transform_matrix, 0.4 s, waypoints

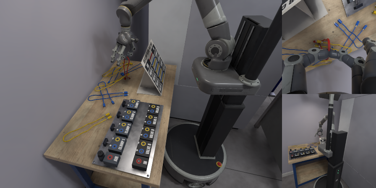R 596 -148 266, 6 5 -100, 65 75 8, 0, tips 0 -11 157, 30 95 176, 0 7 159, -30 95 176. Base. Camera 430 793 747, 6 -76 -65, -100 -6 -2
matrix: -0.756 0.652 0.060 0.596 0.655 0.754 0.050 -0.148 -0.013 0.077 -0.997 0.266; gripper: 0.000; thumb: 0.000 -0.011 0.157; index: 0.030 0.095 0.176; middle: 0.000 0.007 0.159; ring: -0.030 0.095 0.176
base: 0.000 0.000 0.000

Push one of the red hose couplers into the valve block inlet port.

matrix: -0.844 0.534 0.041 0.598 0.536 0.842 0.061 -0.179 -0.002 0.074 -0.997 0.305; thumb: 0.000 0.004 0.147; middle: 0.000 -0.017 0.141; ring: -0.030 0.096 0.176
